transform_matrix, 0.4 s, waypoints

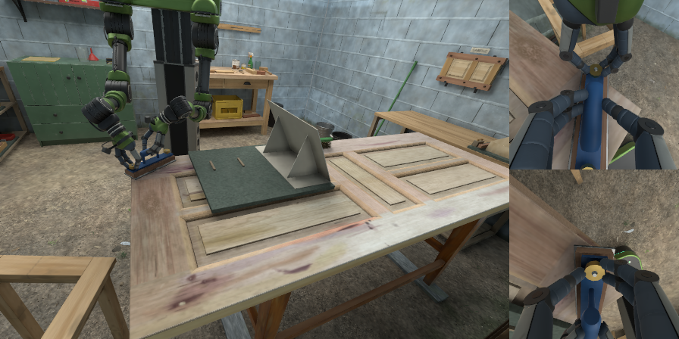R 652 30 853, -16 5 -98, -34 -94 1, 21, tips 0 -20 145, 12 17 146, -12 18 146. L 580 69 888, 55 -30 -77, -50 -87 -2, 19, tips 0 18 144, 12 -17 145, -12 -20 146. Base. Camera 1484 500 1373, -86 4 -51, -2 99 10
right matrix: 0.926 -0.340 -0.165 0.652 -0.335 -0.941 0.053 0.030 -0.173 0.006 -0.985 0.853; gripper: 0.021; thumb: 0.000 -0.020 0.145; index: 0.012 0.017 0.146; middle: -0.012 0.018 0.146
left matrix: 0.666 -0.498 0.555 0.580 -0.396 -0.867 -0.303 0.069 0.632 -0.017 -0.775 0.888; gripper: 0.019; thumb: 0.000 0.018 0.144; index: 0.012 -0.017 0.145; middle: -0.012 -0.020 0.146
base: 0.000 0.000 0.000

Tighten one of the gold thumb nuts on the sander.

right matrix: 0.773 -0.619 -0.138 0.652 -0.610 -0.785 0.108 0.030 -0.175 0.000 -0.985 0.852; gripper: 0.004; thumb: 0.000 -0.014 0.142; index: 0.012 0.012 0.145; middle: -0.012 0.013 0.145
left matrix: 0.679 -0.500 0.538 0.579 -0.398 -0.866 -0.302 0.070 0.617 -0.009 -0.787 0.877; gripper: 0.004; thumb: 0.000 -0.009 0.130; index: 0.012 0.003 0.138; middle: -0.012 0.003 0.137
